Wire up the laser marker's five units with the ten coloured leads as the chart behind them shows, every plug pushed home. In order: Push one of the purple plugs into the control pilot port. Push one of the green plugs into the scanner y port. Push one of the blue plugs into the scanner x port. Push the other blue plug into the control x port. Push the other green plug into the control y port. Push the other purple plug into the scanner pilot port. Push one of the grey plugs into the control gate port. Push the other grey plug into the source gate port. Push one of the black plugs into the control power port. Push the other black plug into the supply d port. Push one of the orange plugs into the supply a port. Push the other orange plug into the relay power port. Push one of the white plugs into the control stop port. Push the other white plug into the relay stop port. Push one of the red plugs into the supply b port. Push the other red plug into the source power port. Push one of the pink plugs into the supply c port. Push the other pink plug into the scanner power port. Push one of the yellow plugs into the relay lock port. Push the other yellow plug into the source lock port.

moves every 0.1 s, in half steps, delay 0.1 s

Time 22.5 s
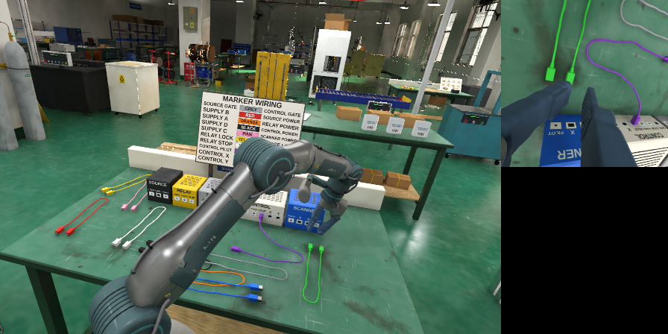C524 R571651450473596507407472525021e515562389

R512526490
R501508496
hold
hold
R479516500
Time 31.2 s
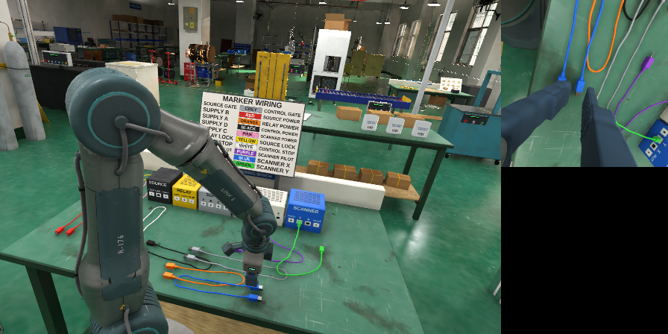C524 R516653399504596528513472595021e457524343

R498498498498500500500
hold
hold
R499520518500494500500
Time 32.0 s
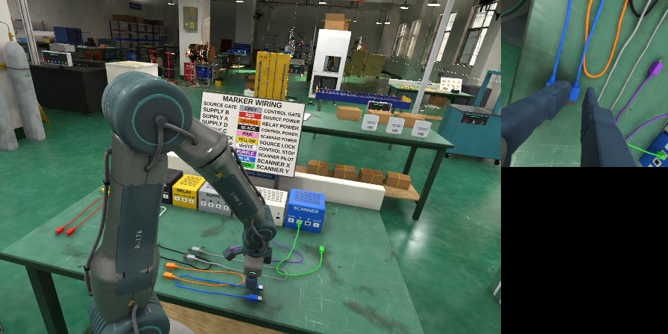C524 R516663405502596527507473596021e468525352

R498526498
R498518496
R498512496
R497508494
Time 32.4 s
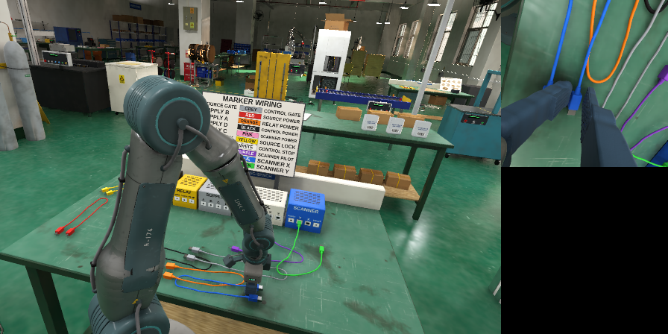C524 R516667405502596527507473596020e472526355

R497506494
R497504494502500500481
hold
hold
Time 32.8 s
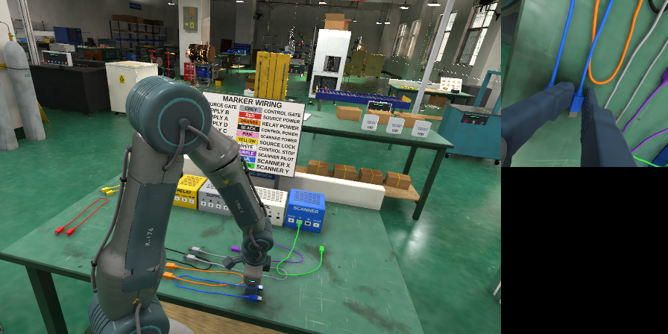C524 R516668404502596527507473596014e472527355

hold
hold
hold
R498474498
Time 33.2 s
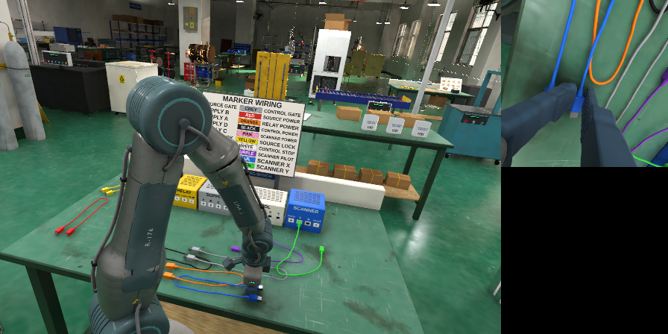C524 R516668404502596528507472596013e472527355

R494444499
R476410500496500500500
R454390505494500501500
R430382507492500501500
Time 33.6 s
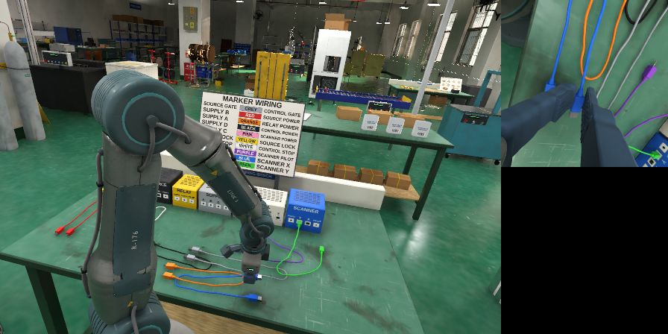C524 R511652405502597525507474596013e457524344

R416384509490500501500
R409388510488500503500
R407390512488500503500
R405392512488500503500
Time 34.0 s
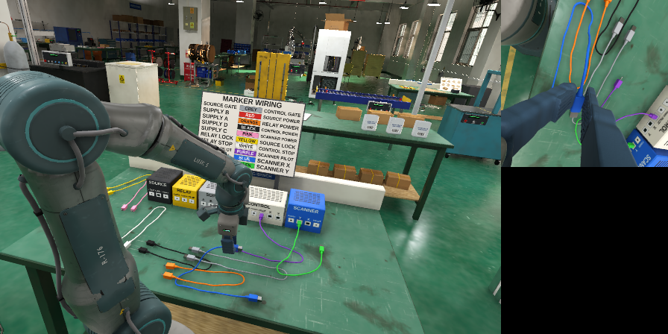C524 R494628408503598518508482598013e442525325

R405392512490500503500
R407390514496498502500
R407390514504498502500
R411386515512500503500
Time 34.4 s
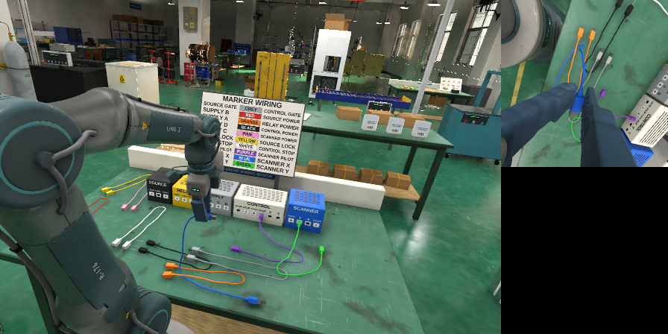C524 R474606411504599515507485599013e443528311

R417382514518500502500
R427374516526498503500
R439368515535498504500
R457360513543498505500
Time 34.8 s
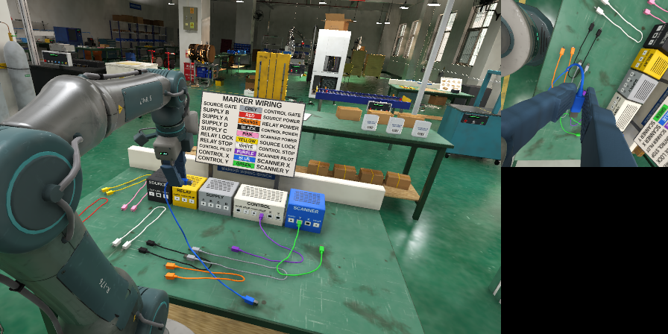C524 R459580414504594533508467594013e449532299

R471354511545498505500
R483354508543498503500
R493362507538500501500
R497390506528500500500
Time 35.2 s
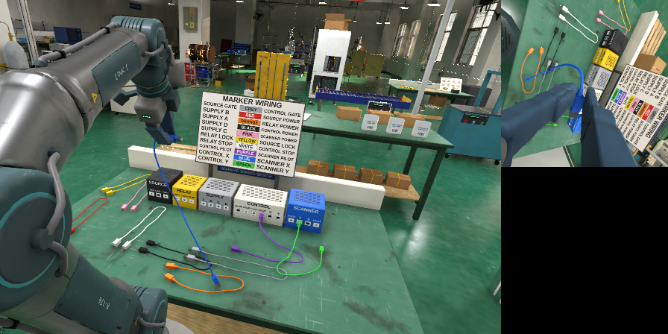C524 R455550416502581559508441580013e451536291

R499420504518500500500
R499458504
hold
hold
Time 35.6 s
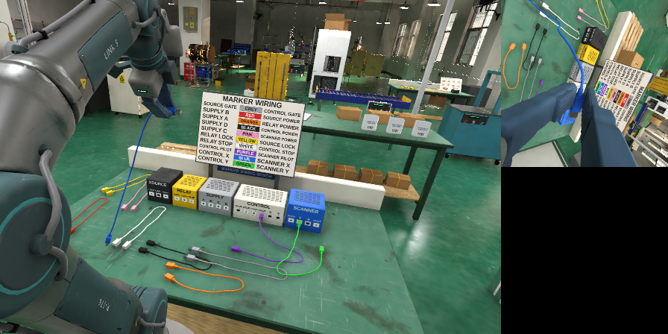C524 R455540417503576565508435576013e451536291

hold
hold
hold
R502498500
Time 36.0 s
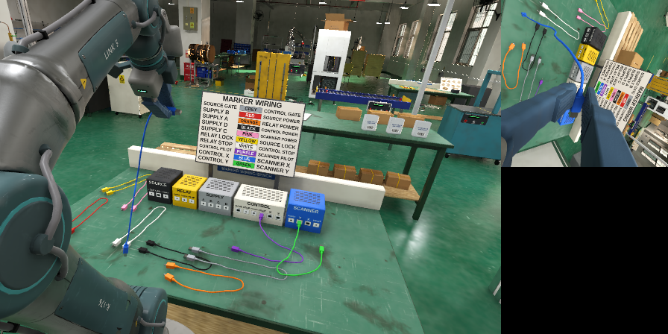C524 R455540417503576565508435575013e451536291

R502500502
hold
hold
hold
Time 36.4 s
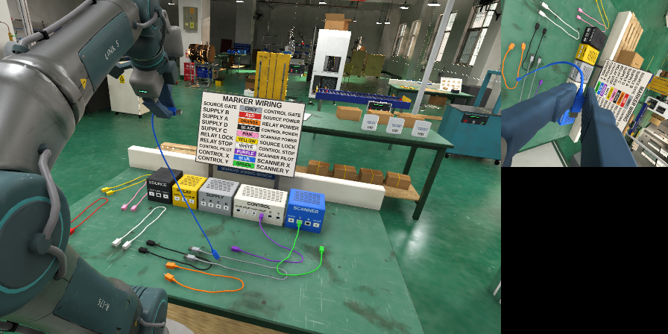C524 R456540417502576565507435576013e451536291

hold
hold
hold
hold
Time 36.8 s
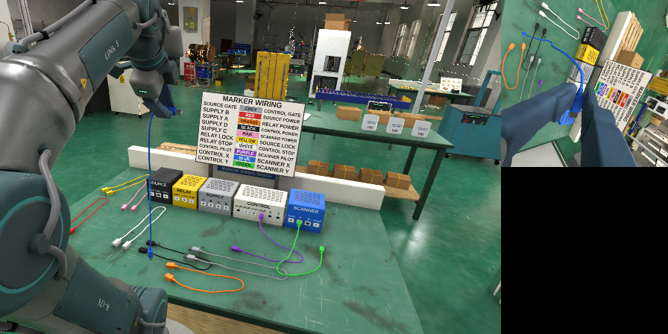C524 R455540417502576565507435576013e451536291

hold
hold
hold
hold
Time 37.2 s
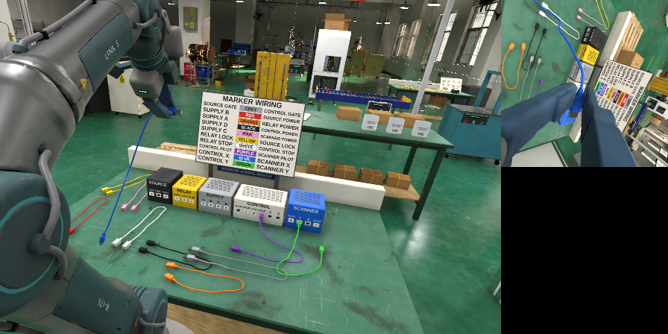C524 R455540417502576565508435576013e451536291

hold
hold
hold
hold
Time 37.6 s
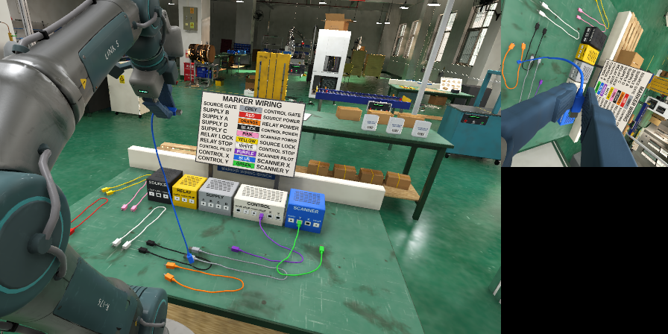C524 R456540417503576565507435576013e451536291

hold
hold
hold
hold
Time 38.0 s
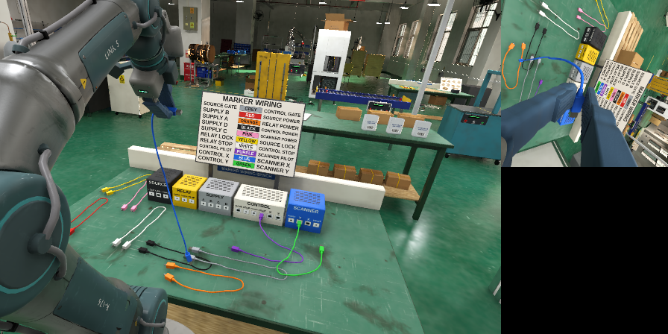C524 R456540417503576565508435576013e451536291

hold
hold
hold
hold
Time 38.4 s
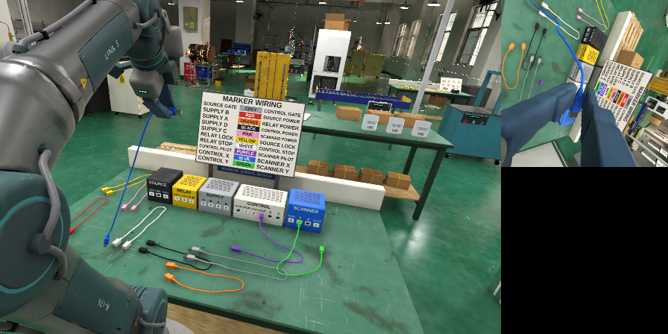C524 R455540417502576565508435576013e451536291

hold
hold
hold
hold
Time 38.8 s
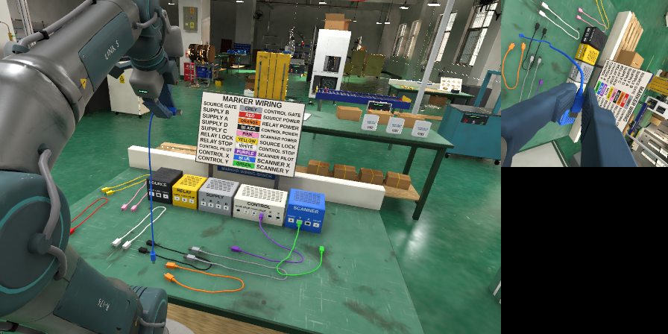C524 R456540417503576565508435576013e451536291

hold
hold
hold
hold
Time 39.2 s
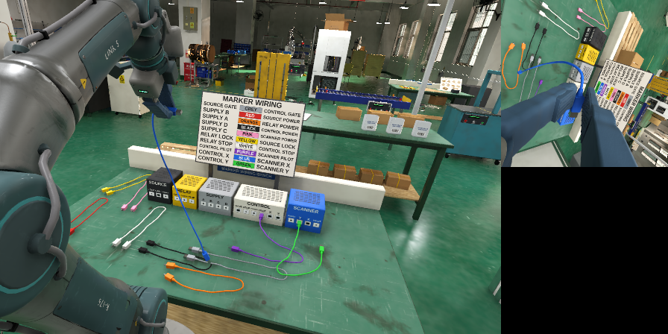C524 R456540417503576565507435576013e451536291

hold
hold
hold
hold
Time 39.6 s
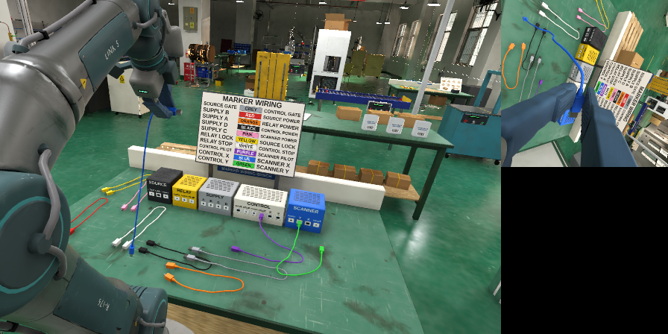C524 R455540417502576565508435576013e451536291

hold
hold
hold
hold
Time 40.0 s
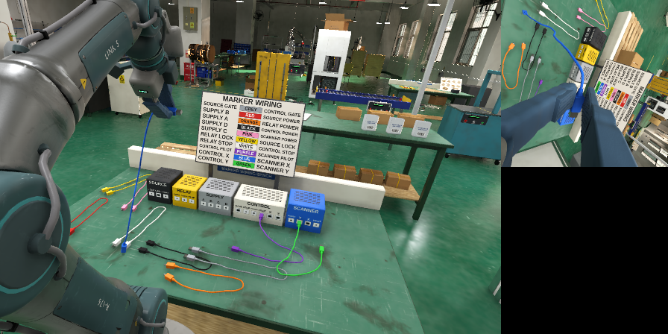C524 R455540417502576565508435576013e451536291

hold
hold
hold
hold
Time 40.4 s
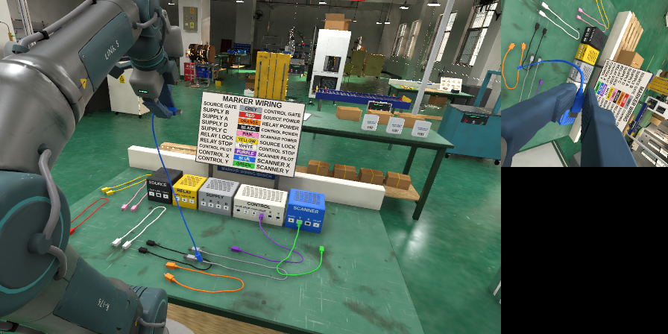C524 R456540417503576565508435576013e451536291

hold
hold
hold
hold
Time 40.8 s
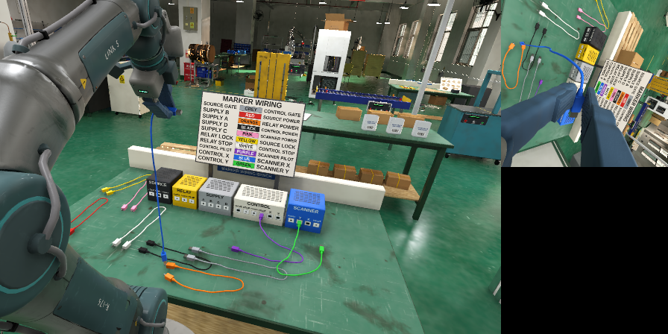C524 R456540417502576565508435576013e451536291

hold
hold
hold
hold
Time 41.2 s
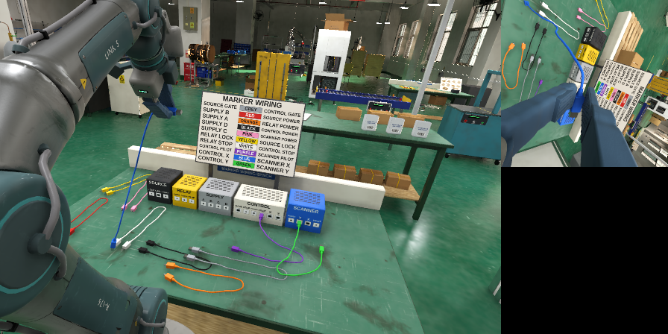C524 R455540417502576565508435576013e451536291

hold
R508498513
R514498530502500498500
R523498551501502494500
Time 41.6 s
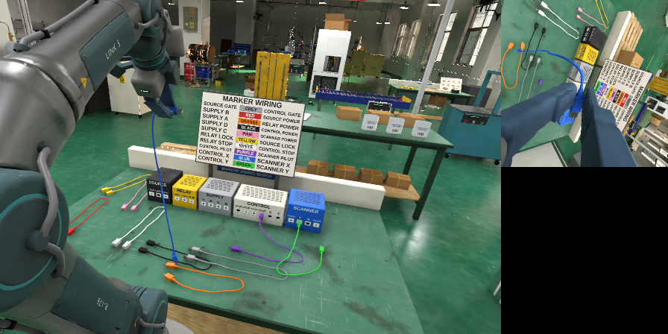C524 R457540421503576565507435575013e449535294

R527498563
R532498570499502494500
R532500570
R530498568501502496500
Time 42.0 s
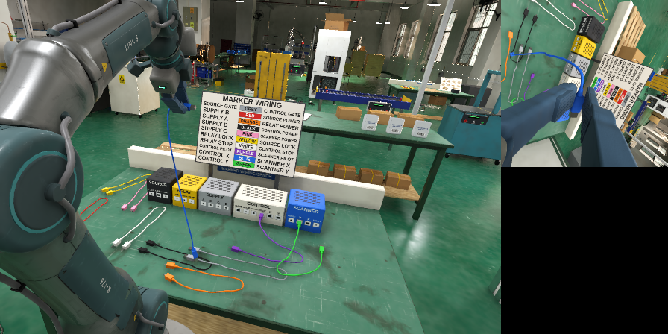C524 R464540436507576564506435576013e448530306

R530498566501502496500
R530496566501502494500
R531496568501502496500
R531498566501502496500
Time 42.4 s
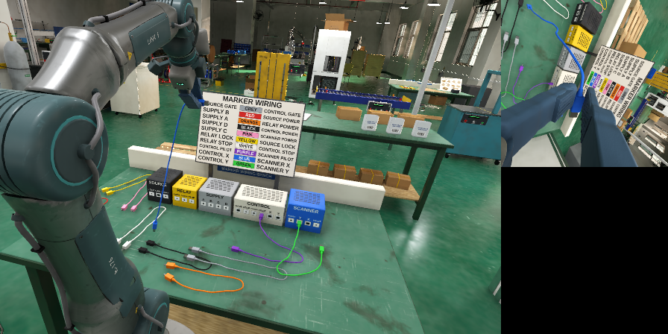C524 R470540448509576564504435576013e449526319

R531502564
R528522558498502498500
R524548547492502499500
R522582525482502499500
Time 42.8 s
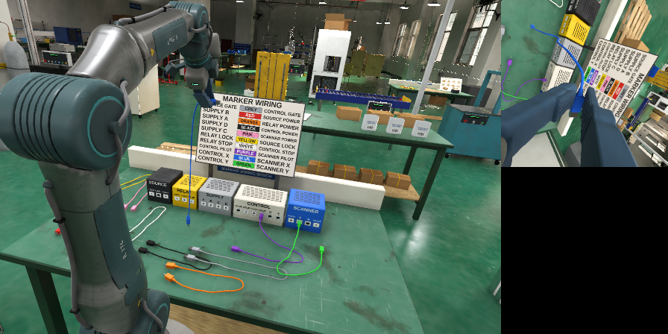C524 R476546461511578562505438578013e451524332

R527608504474500500500
R545620492466500502500
R563616490462502502500
R581608490462502502500
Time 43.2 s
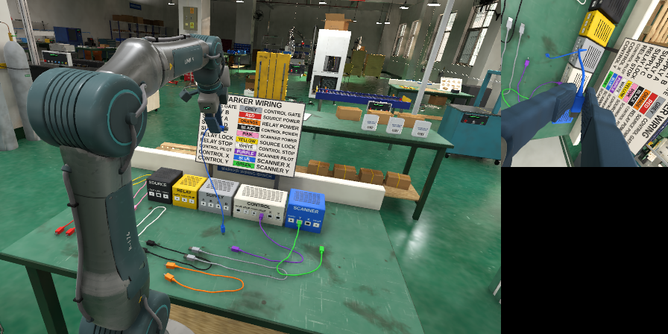C524 R487573461510591539506460592013e453524343

R591602487466502503500
R595596488468502504500
R595594488468502504500
R594594491470500505500
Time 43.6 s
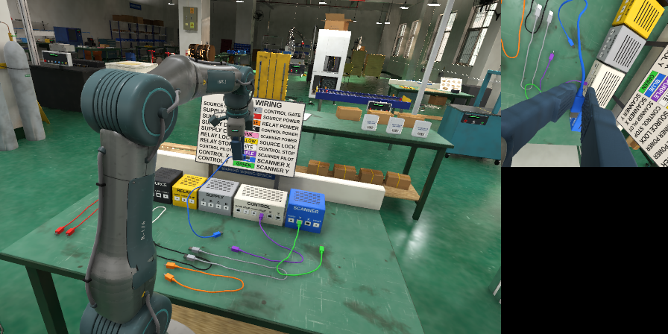C524 R505591459507598519507480598013e461526360

R593594490475498507500
R592590491482486504500
R590588492490470503500
R584582496500450502500
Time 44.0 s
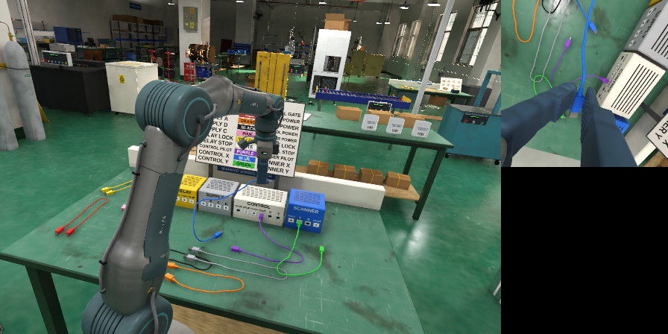C524 R524611458501600505497495600013e473532374

R578578498508434504500
R571572497512426503500
R566568499515422506500
R565564499514420508500
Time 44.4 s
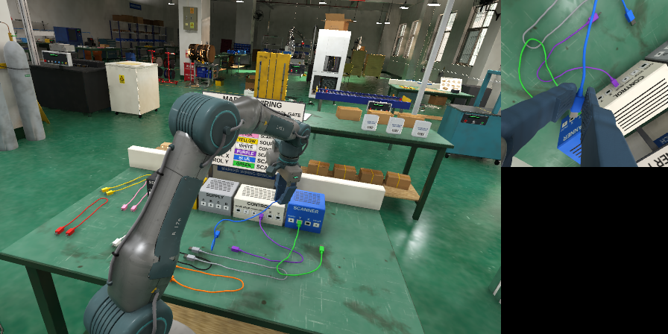C524 R540628457492599511449487585013e486538380

R567566497513420510500
R567570497512422510500
R568574497511426512500
R567578502508434511500
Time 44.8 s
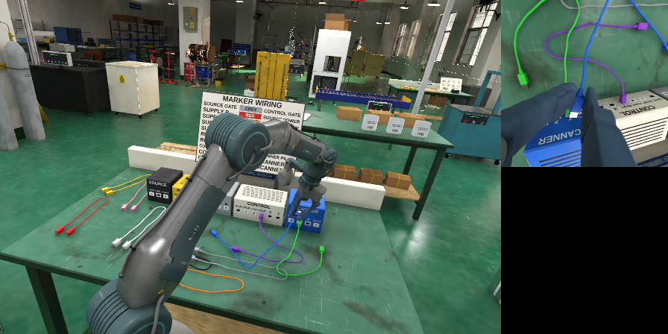C524 R555643457478597511413475543013e503551388

R561580509505446509500
R539570517502470506500
R517550524
R505526528501498498500
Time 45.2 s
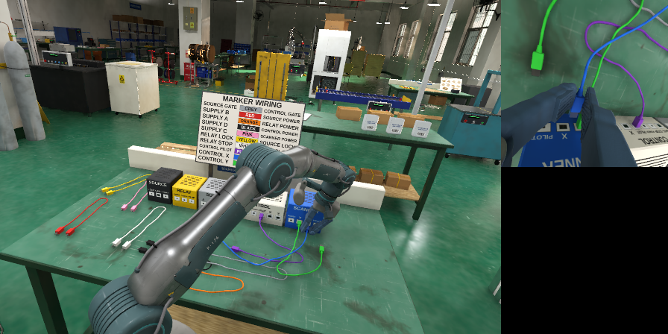C524 R564658460470595506407469520013e515568396

R502512524
R501502514
hold
hold
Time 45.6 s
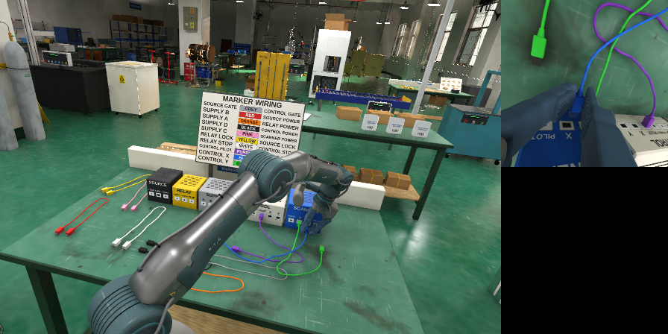C524 R565660464471595506406470519013e516571398

hold
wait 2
R497496497
hold
hold
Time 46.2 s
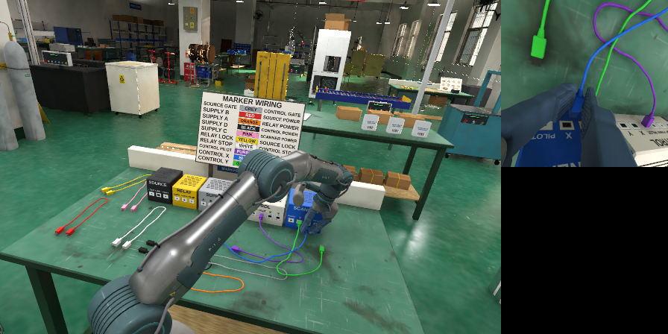C524 R565660464471595506406470519013e516570398

R498496499
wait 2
R500498502
R501498504
R503498505
R503496505500502498500
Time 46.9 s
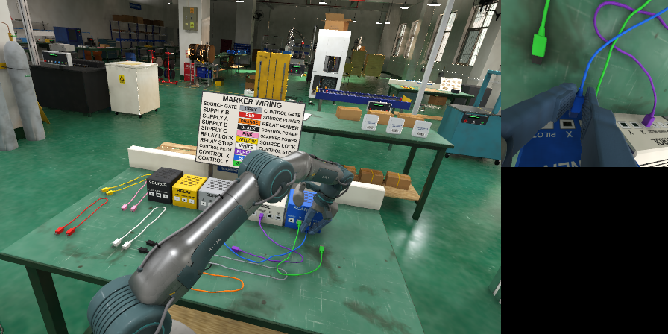C524 R565660465471595506406470519013e516572399

R503496505
R501498506
R502498508
R502498508
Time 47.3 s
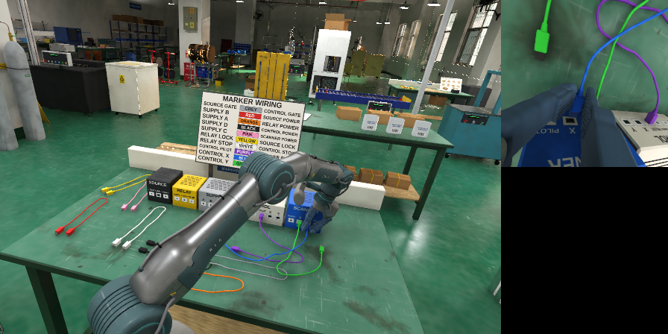C524 R566660466471596506406471520013e517574400

R500496508
R500496508
R500496508
R500498508
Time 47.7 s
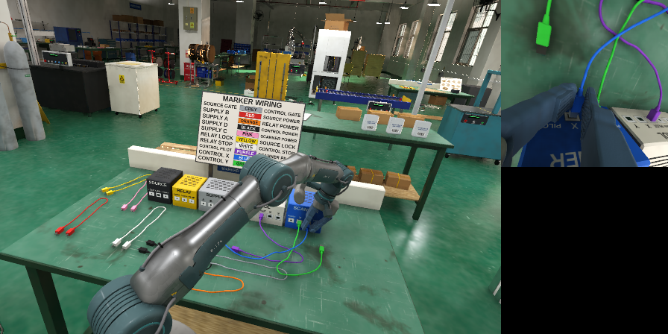C524 R567660468471596506406471520013e517576401

R498498511
R498498511
R500498510
R501498514
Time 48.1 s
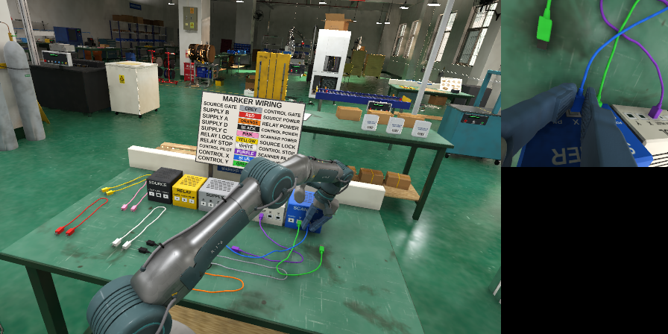C524 R567660469471596506407471520013e518578402

R502498518
R500498518
R499498515
R498498509
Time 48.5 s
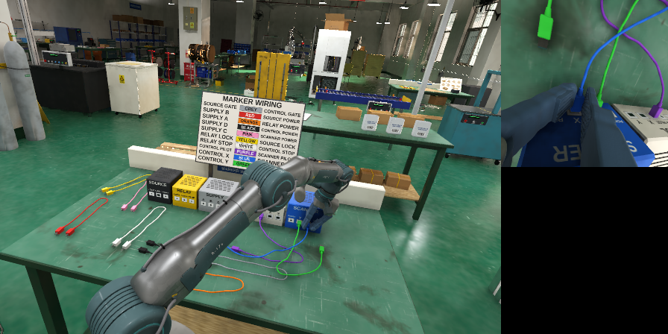C524 R567660470471596505407471520013e518580403

R499498502
R497498495
hold
R495496495
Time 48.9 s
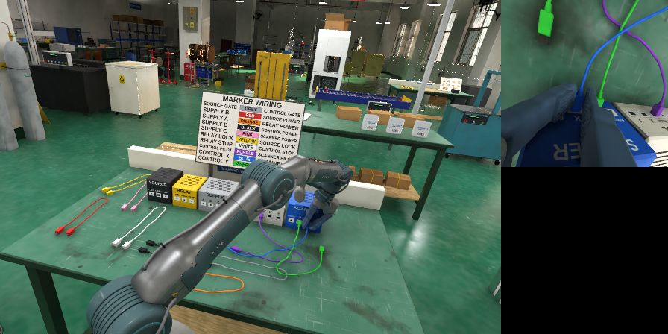C524 R568660471472596506406471520013e518578403

hold
hold
R496496499
R497496503500498500510
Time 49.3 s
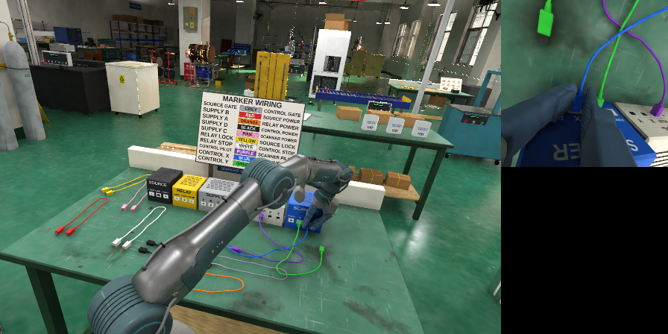C524 R568660471472596506406471520013e518578403

R497496503500498500504
R497496503500500500500
R498496499
R497494495
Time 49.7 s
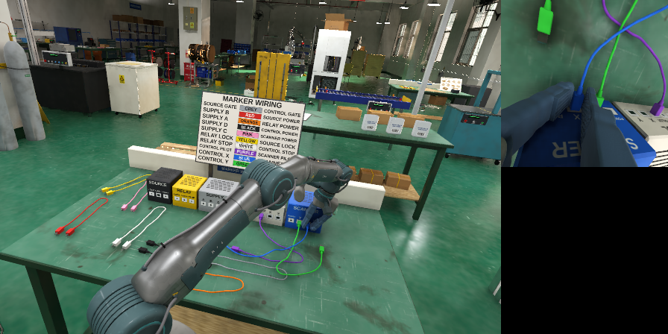C524 R567660472472596506406471520017e518579403

R496482493
R496466491500498500504
R492444485500494500500
R480428478500484500500
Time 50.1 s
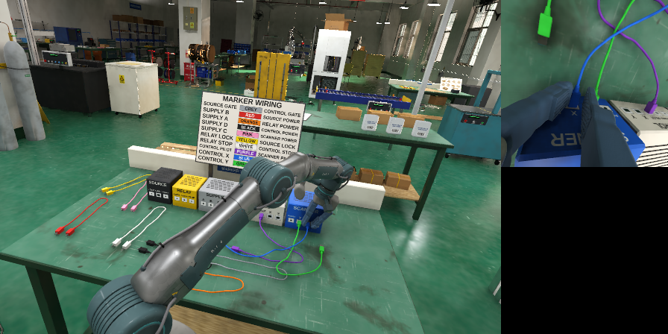C524 R567654470471596505406471518021e517576402

R447426473500468500500
R409438470500452500500
R386462473500438498500
R379482477500430498500
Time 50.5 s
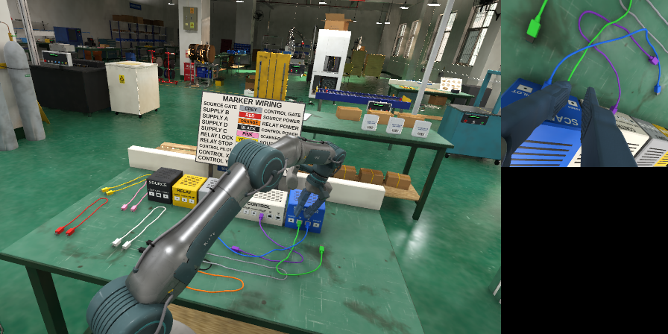C524 R551642465472596497405472487021e505560398

R378496478500426500500
R380498478500424500500
R381496480498424499500
R381496479498424499500
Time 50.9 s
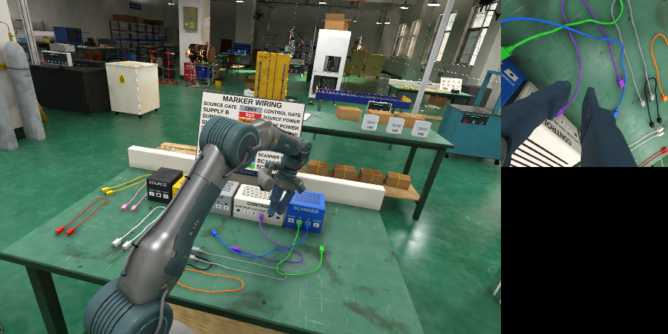C524 R526642461479596483425473440021e489549396

R380498482500426500500
R380498481500432500500
R380496480498438501500
R382496480499448503500
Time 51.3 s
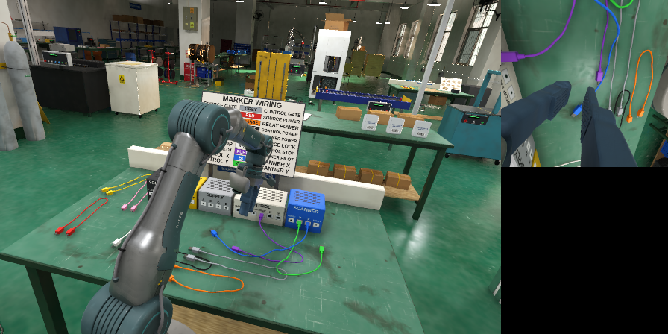C524 R501642458490596474464473411021e474541393

R401498484501464502500
R429498490500482500500
R463498493500494500500
hold
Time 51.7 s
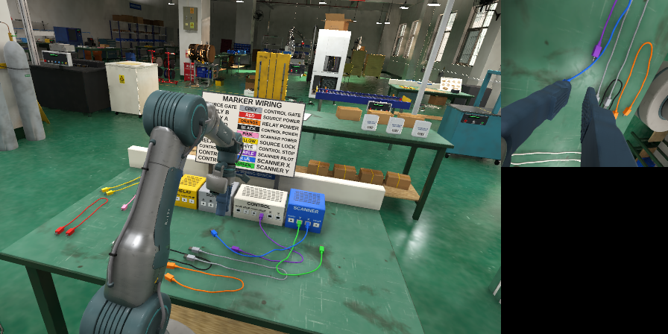C524 R485642455495596473481473406021e466537390

hold
hold
hold
hold
R497506503500514500500
